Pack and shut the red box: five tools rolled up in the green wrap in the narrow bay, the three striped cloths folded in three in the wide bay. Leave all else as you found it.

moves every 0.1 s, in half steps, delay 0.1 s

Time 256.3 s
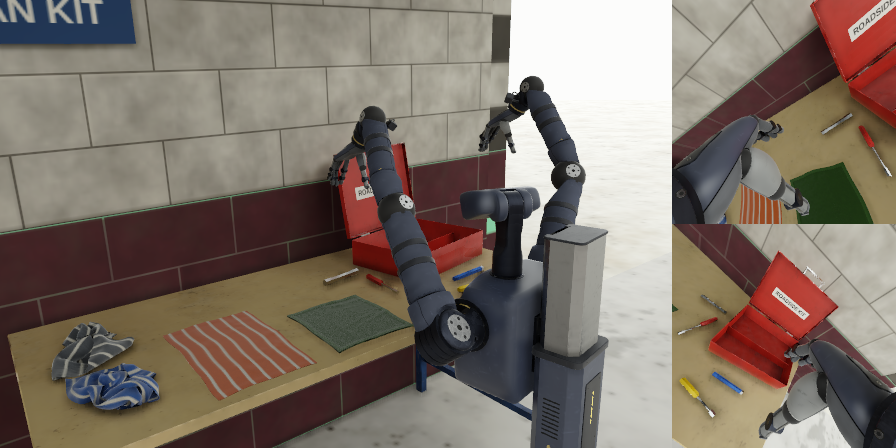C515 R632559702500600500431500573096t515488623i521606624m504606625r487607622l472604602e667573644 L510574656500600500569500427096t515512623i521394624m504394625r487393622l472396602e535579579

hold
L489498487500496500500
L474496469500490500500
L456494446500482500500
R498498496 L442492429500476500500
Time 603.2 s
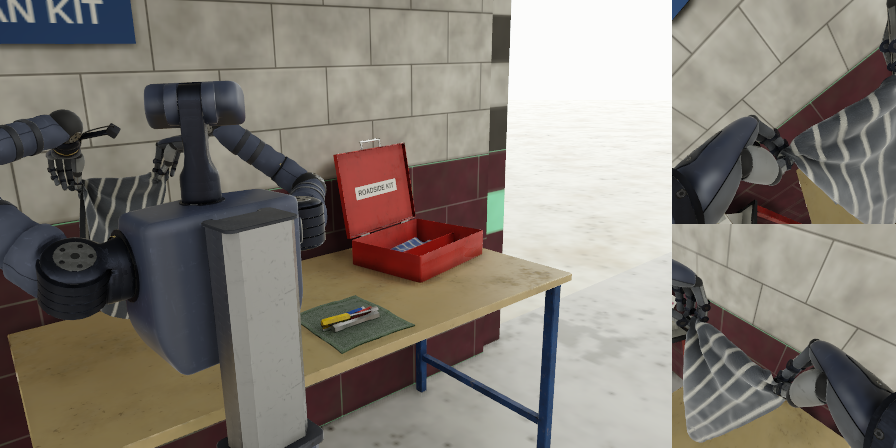C515 R377555613457590494429471564000t516540625i522548625m508548626r487547621l472549609e479569610 L336555584485596525549529418000t517455622i521441626m504444624r488448622l472446609e325530477

hold
hold
hold
hold
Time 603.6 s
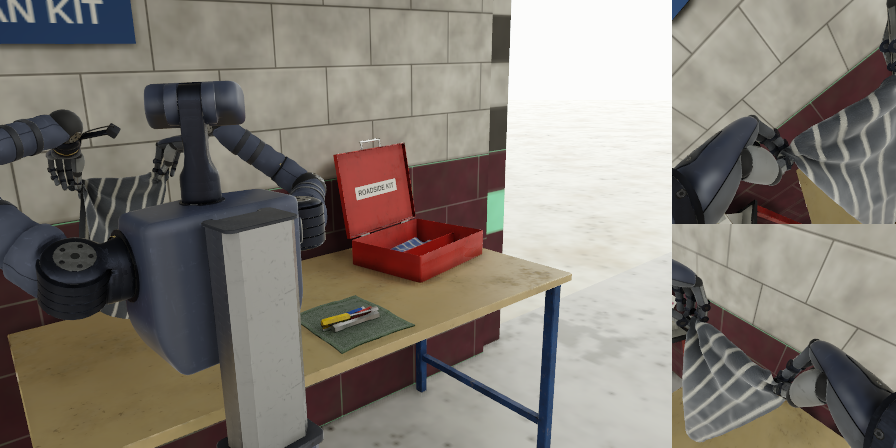C515 R377555613457590494429471564000t516540625i522548625m508548626r487547621l472549609e479569610 L336555584485596525549529418000t517455622i521441626m504444624r488448622l472446609e325530477

hold
R498494499503502499500 L500508500502500497500
R498490496504502498500 L502520501505500491500
R494484494506502494500 L502530501508498486500
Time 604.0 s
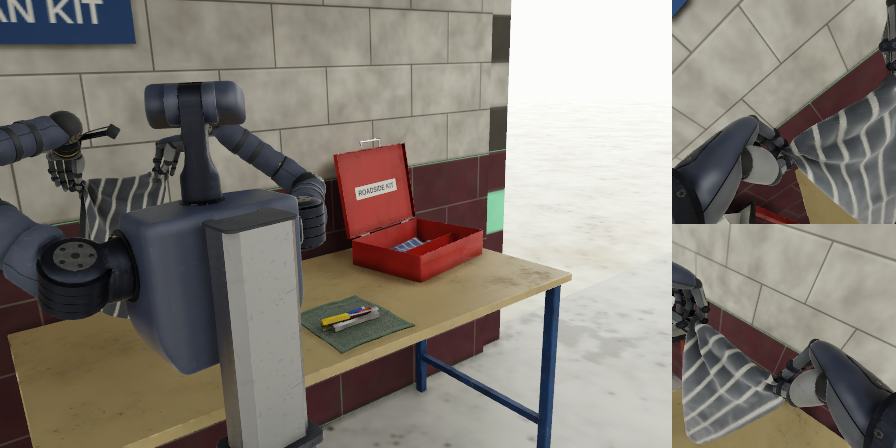C515 R377554613457590495430470565000t516540625i522548625m508548626r487547621l472549609e479568610 L336556584487596526549529418000t517455622i521441626m504444624r488448622l472446609e324530476

R492480493507502492500 L502536501509498485500
R491480492510504492500 L502538501511498486500e485522486
R491480492509504493500 L504540500512498484500
R492482490509504493500 L506538501512498484500
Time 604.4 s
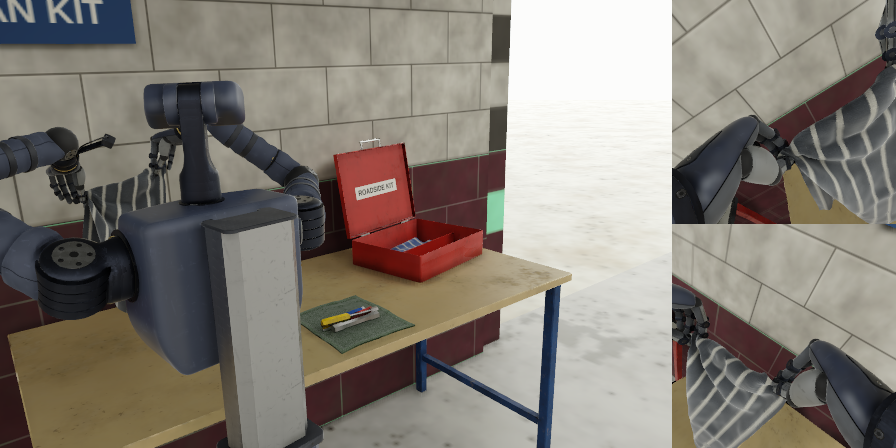C515 R376550612462592501430470565000t516540625i522548625m508548626r487547621l472549609e475564610 L337564584497594533554530421000t517455622i521441626m504444624r488448622l472446609e321535474

R491484492509504493500 L507538504512498484500
R487484490509502493500 L509538505511498486500
R487486490507502492500 L509538508511496486500
R486488489506504494500 L512536507512496484500
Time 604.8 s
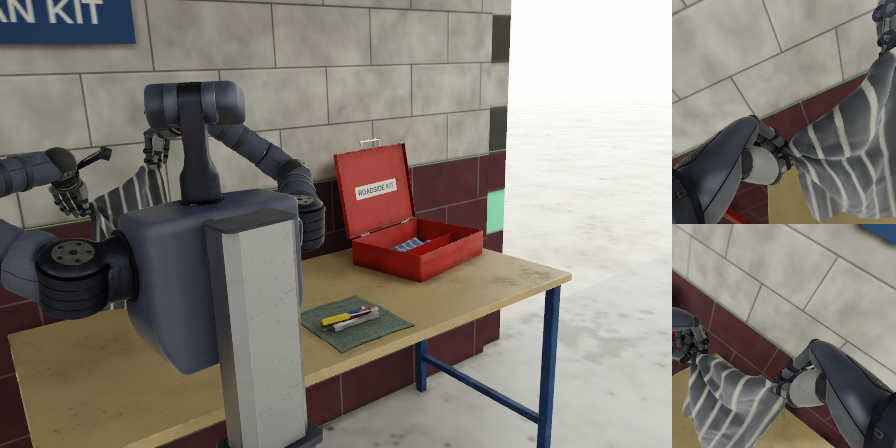C515 R373547611467594507429470564000t516540625i522549625m508548626r487547621l472549609e469559609 L339572586507591541558530424000t517455622i521441626m504444624r488448622l472446609e318542473

R486488489508504495500 L512536507512498484500
R485488486508502495500e481474493 L514534508514498485500e493528500
R485492486506502494500 L514534511514498485500
R487492487506502494500 L515530509513498487500
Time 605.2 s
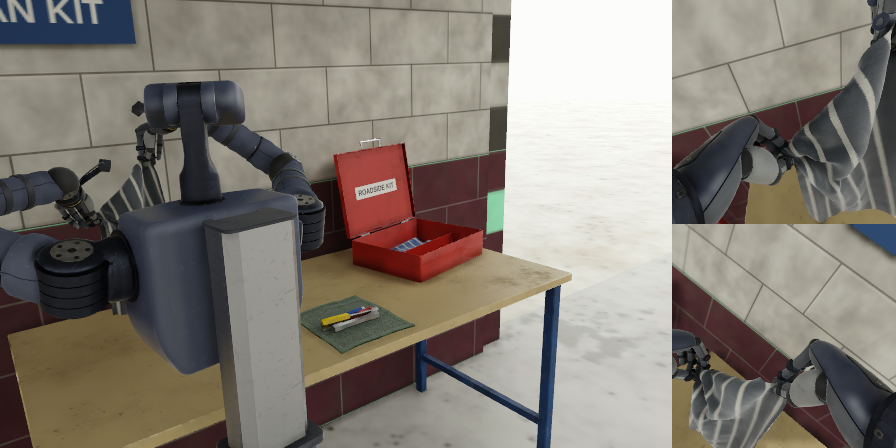C515 R370544608471595512430470565000t516540625i522549625m508548626r487547621l472549609e465554607 L342580588517585550564529429000t517455622i521441626m504444624r488448622l472446609e315549472

R487494490506502494500 L514526508512498488500
R491496492 L510520506508498491500
R493498496503502499500 L507514504506498494500
R497498498 L505506503
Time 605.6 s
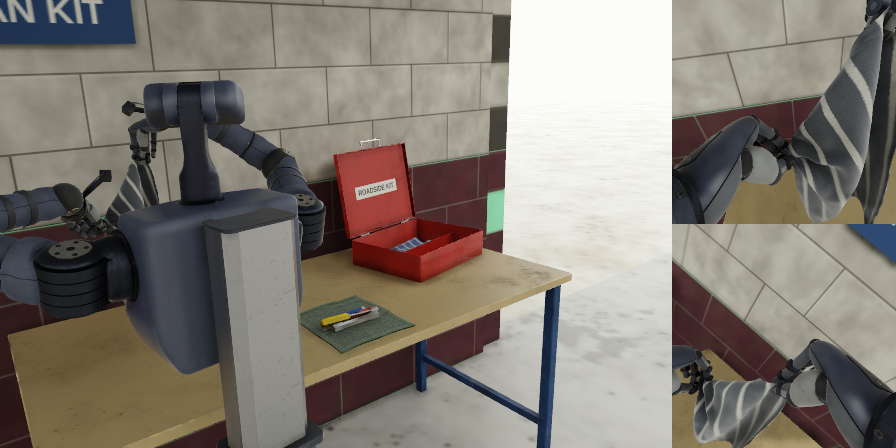C515 R368544606474595516430471565000t516540625i522549625m508548626r487547621l472549609e461551606 L345585590523579556567529432000t517455622i521441626m504444624r488448622l472446609e314556473

R501498498501500498500
hold
hold
hold
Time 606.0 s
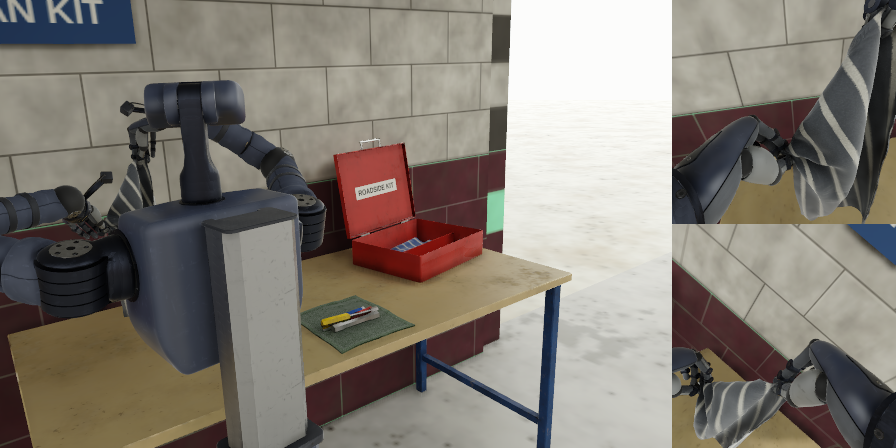C515 R368543606475595516430471565000t516540625i522549625m508548626r487547621l472549609e460550606 L345585590523579557567529432000t517455622i521441626m504444624r488448622l472446609e314557474

hold
R498500499 L498500499
R498498496 L496498495
R497498493
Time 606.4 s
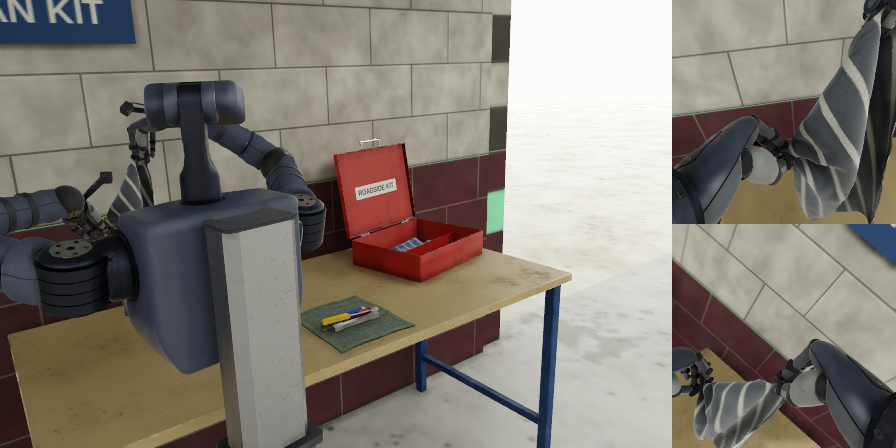C515 R367543606475595516430471565000t516540625i522549625m508548626r487547621l472549609e460550606 L345585590523579557567529432000t517455622i521441626m504444624r488448622l472446609e314557473

hold
hold
hold
hold
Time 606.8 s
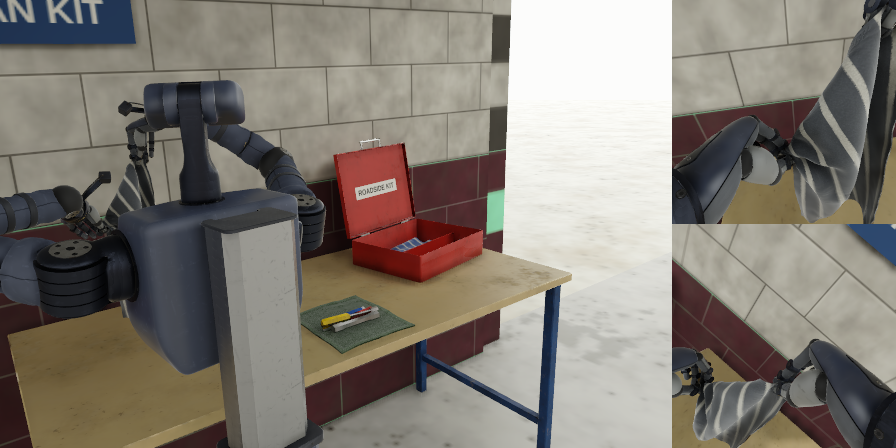C515 R367543605475595516430471565000t516540625i522549625m508548626r487547621l472549609e459550605 L345585590523579557567529432000t517455622i521441626m504444624r488448622l472446609e314557473

hold
hold
hold
hold
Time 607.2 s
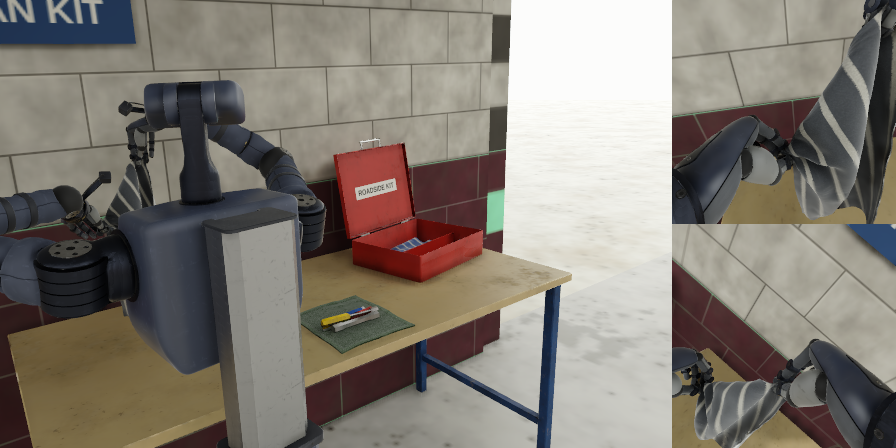C515 R367543605475595516430471565000t516540625i522549625m508548626r487547621l472549609e459550605 L345585590523579557567529432000t517455622i521441626m504444624r488448622l472446609e314557473

hold
hold
hold
hold
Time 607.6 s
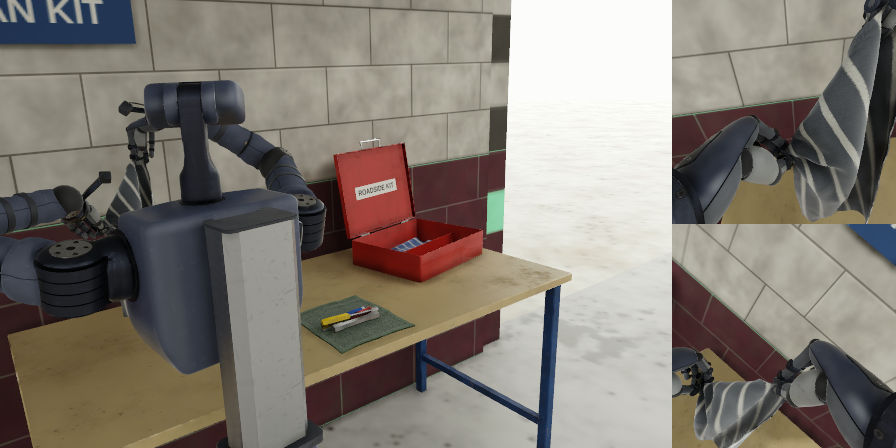C515 R367543606475595516430471565000t516540625i522549625m508548626r487547621l472549609e459550605 L345585590523579557567529432000t517455622i521441626m504444624r488448622l472446609e314557473

hold
hold
hold
hold
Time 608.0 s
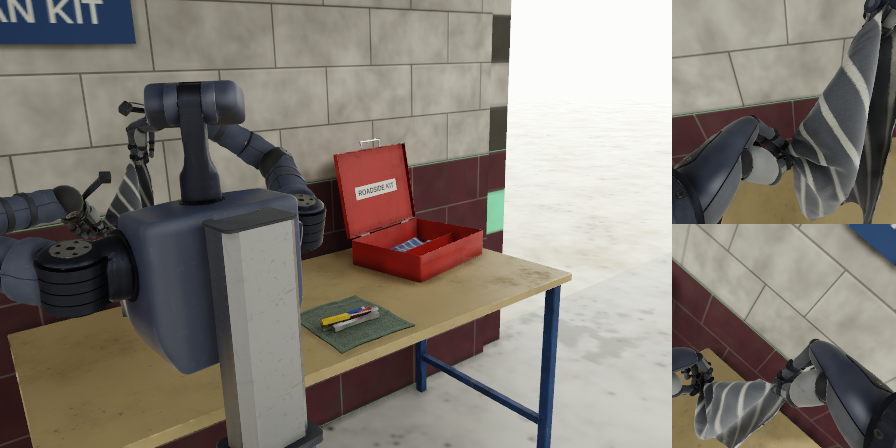C515 R367543606475595516430471565000t516540625i522549625m508548626r487547621l472549609e459550605 L345585590523579557567529432000t517455622i521441626m504444624r488448622l472446609e314557473

hold
hold
hold
hold
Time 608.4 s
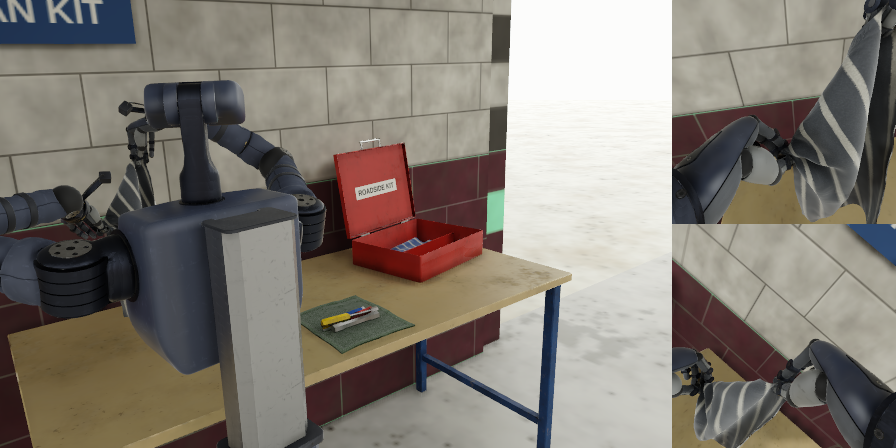C515 R367543606475595516430471565000t516540625i522549625m508548626r487547621l472549609e459550605 L345585590523579557567529432000t517455622i521441626m504444624r488448622l472446609e314557473

hold
hold
hold
hold
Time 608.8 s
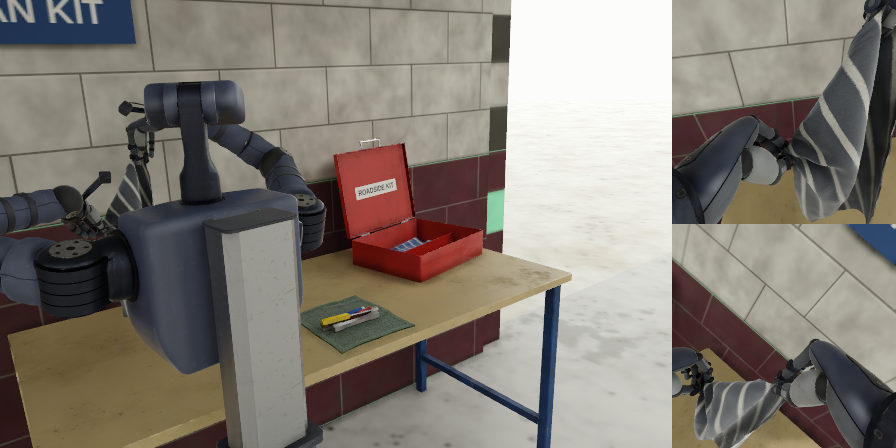C515 R367543606475595516430471565000t516540625i522549625m508548626r487547621l472549609e459550605 L345585590523579557567529432000t517455622i521441626m504444624r488448622l472446609e314557473

hold
hold
hold
hold
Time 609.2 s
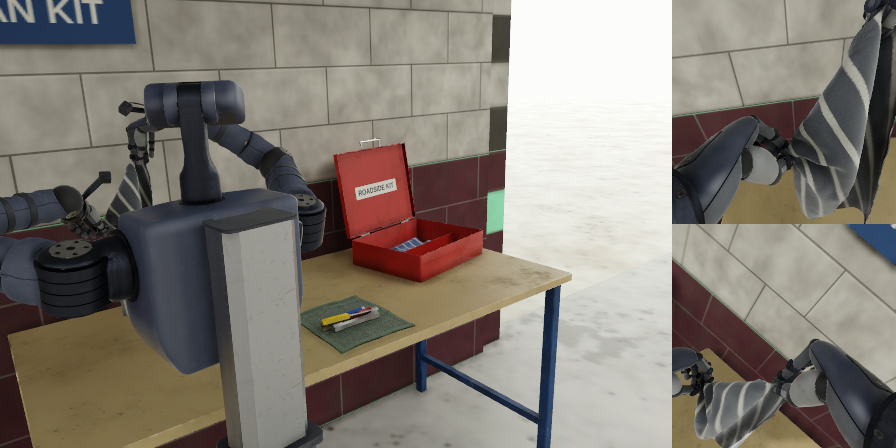C515 R367543606475595516430471565000t516540625i522549625m508548626r487547621l472549609e459550605 L345585590523579557567529432000t517455622i521441626m504444624r488448622l472446609e314557473

hold
hold
hold
hold
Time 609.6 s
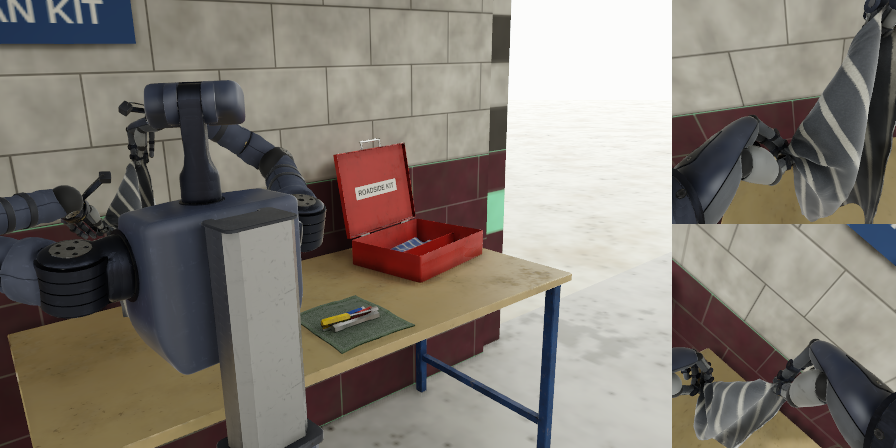C515 R367543606475595516430471565000t516540625i522549625m508548626r487547621l472549609e459550605 L345585590523579557567529432000t517455622i521441626m504444624r488448622l472446609e314557473

hold
hold
R503504507499500502500 L494496499497500501500
R506510513496498502500 L488492497495500504500
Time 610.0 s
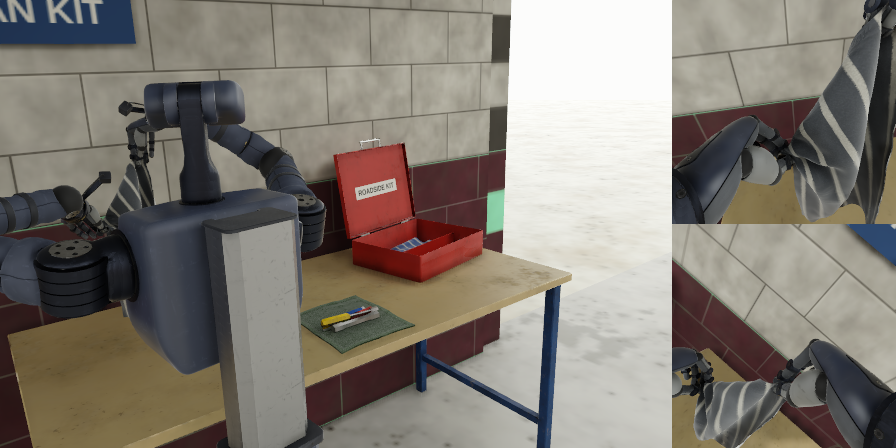C515 R367543606475595516430470565000t516540625i522549625m508548626r487547621l472549609e459550605 L345585590523579557567529432000t517455622i521441626m504444624r488448622l472446609e314557473

R509514520495498504500 L482488499494500506500
R509518524494498506500 L480484502493500508500
R509520524494498506500 L478484501492500509500
R510520522494496506500 L478482501492500509500
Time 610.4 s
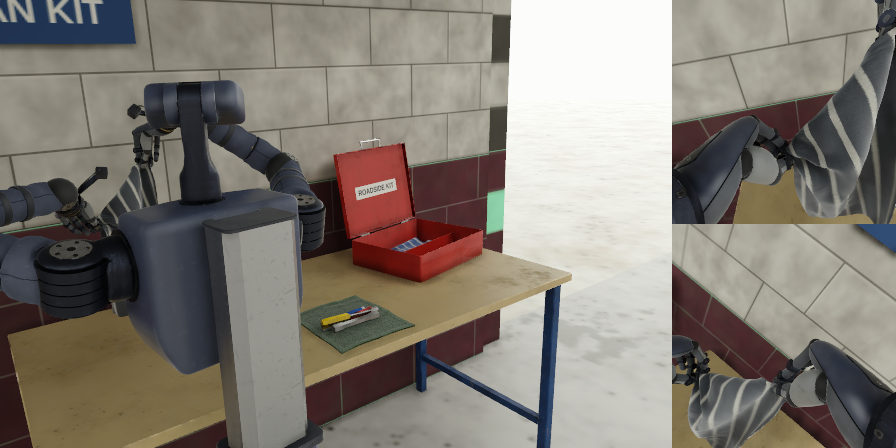C515 R369547610471595512430470565000t516540625i522549625m508548626r487547621l472549609e463554607 L340582589519583553566529431000t517455622i521441626m504444624r488448622l472446609e314554472

R508520521494496506500 L479482499493500508500e508472502
R507522520494498506500 L481480500493500508500e508474502
R505524519494498506500 L482478503492500509500
R505524519494498506500 L482480503492500509500
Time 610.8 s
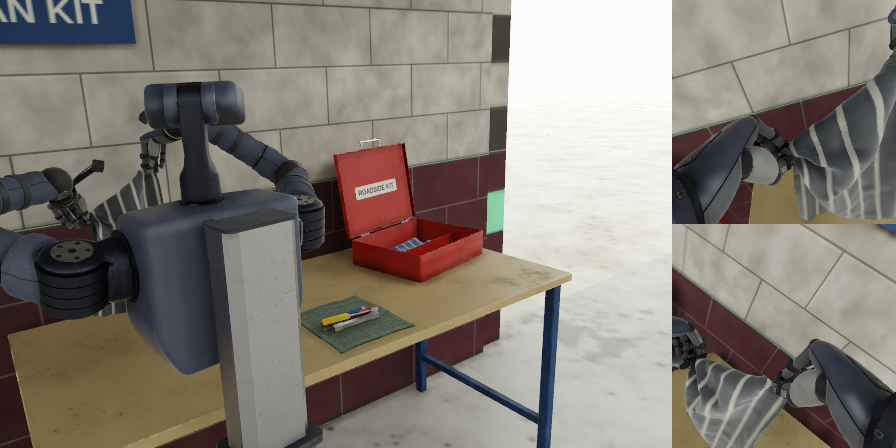C515 R370551614467594507430470565000t516540625i522549625m508548626r487547621l472549609e468560609 L336579589514586548564529429000t517455622i521441626m504444624r488448622l472446609e315549472

R504526521494498506500 L482478503492500509500
R502524520494498506500 L484478504493500508500
R500526516492498505500 L485476505493498508500
R500526516492498505500 L487476506492498509500
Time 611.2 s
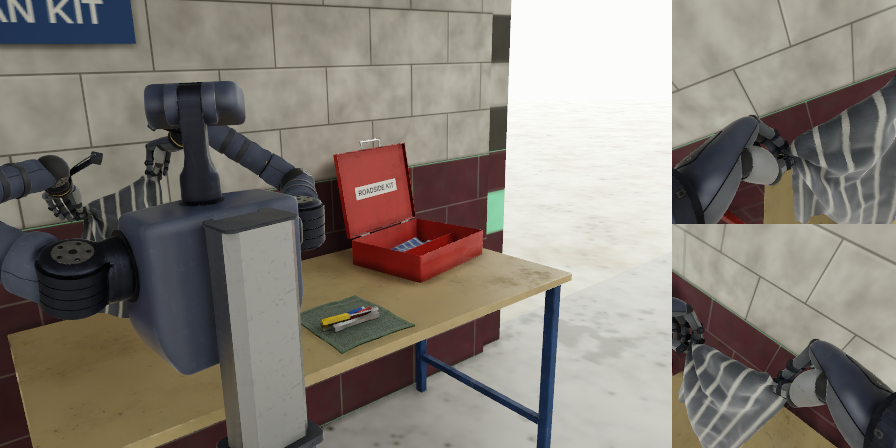C515 R371557619463593503430470565000t516540625i522549625m508548626r487547621l472549609e471565610 L332574590508590543562529427000t517455622i521441626m504444624r488448622l472446609e317545474

R501524514495498504500 L489478507492500509500
R500520512497498505500 L491482507493500508500
R499516509497498505500 L493486503497500505500
R499510506 L495490501498500503500
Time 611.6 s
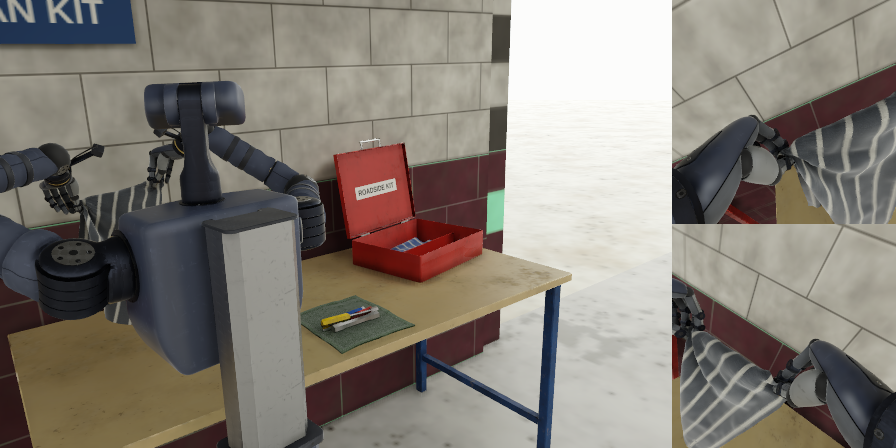C515 R370562621460591498430470565000t516540625i522548625m508548626r487547621l472549609e474570610 L329570592503592538561529426000t517455622i521441626m504444624r488448622l472446609e319542477

R499504502
hold
R500500500
hold
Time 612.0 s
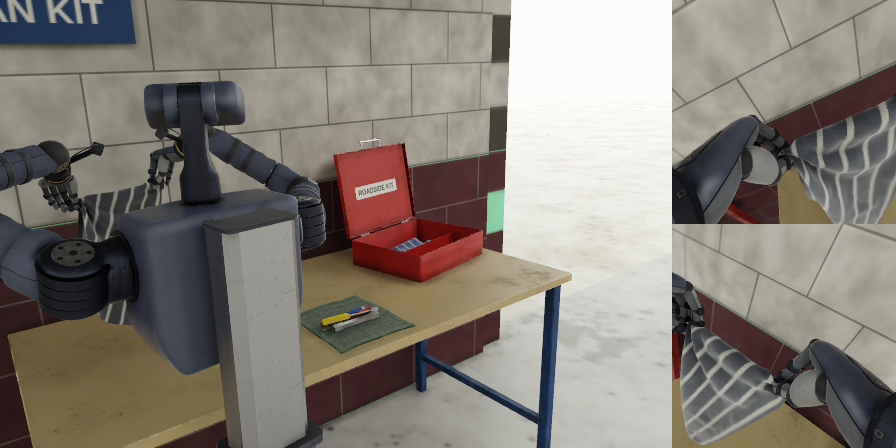C515 R370563622459591498430470565000t516540625i522548625m508548626r487547621l472549609e475571610 L328569592502593538560529426000t517455622i521441626m504444624r488448622l472446609e320541477

hold
hold
hold
hold
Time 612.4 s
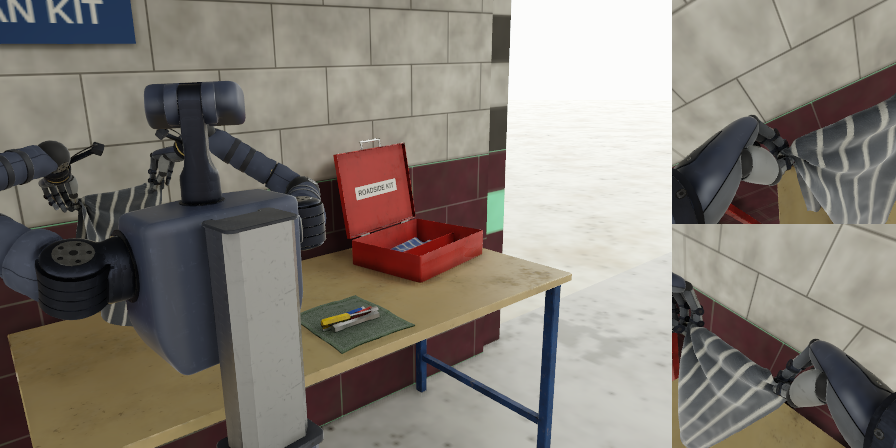C515 R370563622459591498430470565000t516540625i522548625m508548626r487547621l472549609e475571610 L329569592502593538560529426000t517455622i521441626m504444624r488448622l472446609e320541477

hold
hold
hold
hold
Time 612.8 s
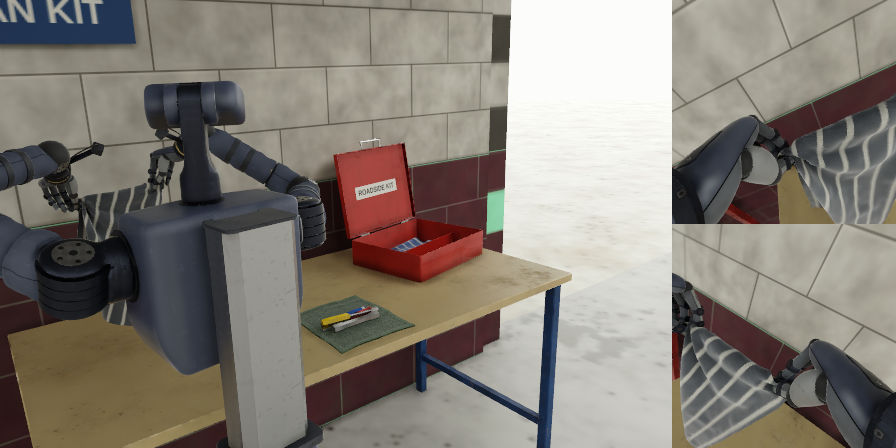C515 R370563622459591498430470565000t516540625i522548625m508548626r487547621l472549609e475571610 L328569592502593538560529426000t517455622i521441626m504444624r488448622l472446609e320541477

hold
hold
hold
hold
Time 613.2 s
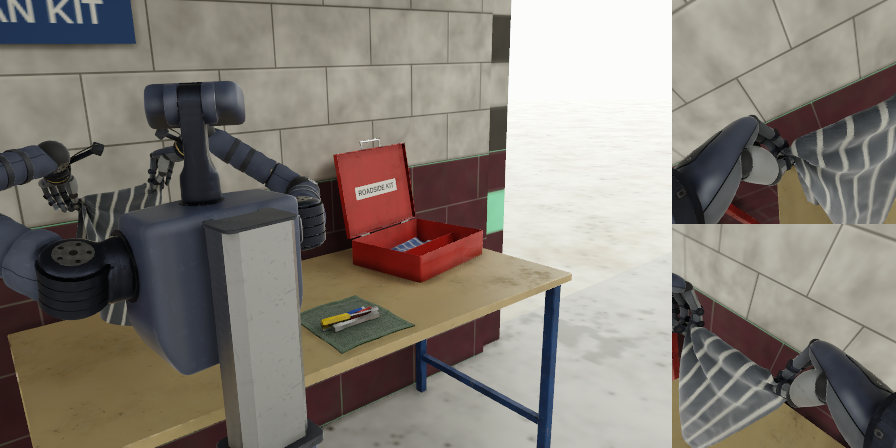C515 R370563622459591498430470565000t516540625i522548625m508548626r487547621l472549609e475571610 L328569592502593538560529426000t517455622i521441626m504444624r488448622l472446609e320541477

hold
hold
hold
hold
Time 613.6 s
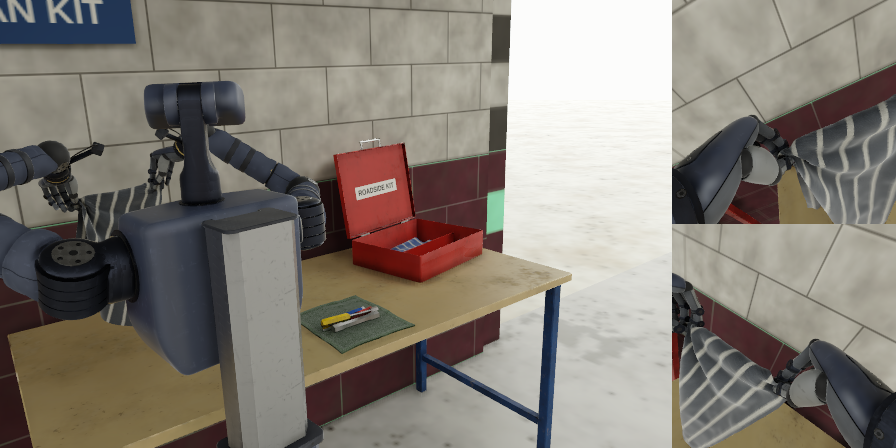C515 R370563622459591498430470565000t516540625i522548625m508548626r487547621l472549609e475571610 L328569592502593538560529426000t517455622i521441626m504444624r488448622l472446609e320541477

hold
hold
hold
hold
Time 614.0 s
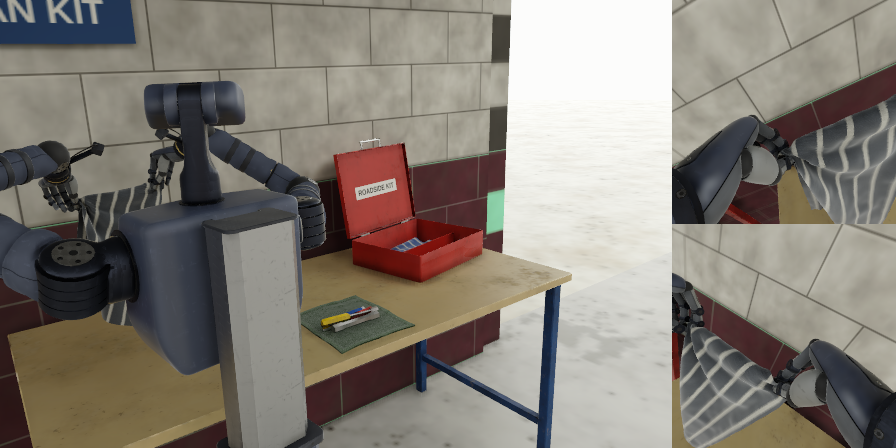C515 R370563622459591498430470565000t516540625i522548625m508548626r487547621l472549609e475571610 L328569592502593538560529426000t517455622i521441626m504444624r488448622l472446609e320541477

hold
hold
hold
R507502492498500499500 L504508498
